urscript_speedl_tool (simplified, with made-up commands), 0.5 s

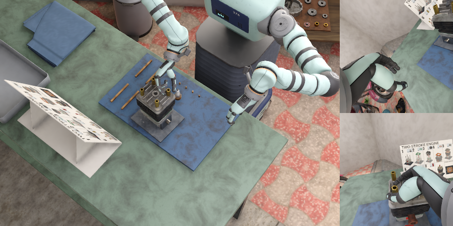R -31 1479 912, 28 64 -71, -93 -1 -37, 14, tips 13 21 104, 13 58 105, 5 37 62. L 206 1433 777, 0 100 -1, 74 0 67, 34, tips 13 -16 104, 17 -63 105, 4 -63 105. Base. Camera 1719, -2 87 48, 100 2 0

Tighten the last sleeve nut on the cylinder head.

right: speedl(in_tool([0.001, -0.001, 0.003, 0.17, 0.01, -0.14]), a=5)
right: rq_move(212)
right: set_thumb([0.000, 0.000, 0.000])
right: set_index([0.000, 0.000, 0.000])
right: set_middle([0.000, 0.000, 0.000])
left: speedl(in_tool([0.000, 0.000, 0.000, 0.00, 0.00, 0.00]), a=5)
left: rq_move(147)
left: set_thumb([0.000, 0.000, 0.000])
left: set_index([0.000, 0.000, 0.000])
left: set_middle([0.000, 0.000, 0.000])
set_base([0.000, 0.000, 0.000])
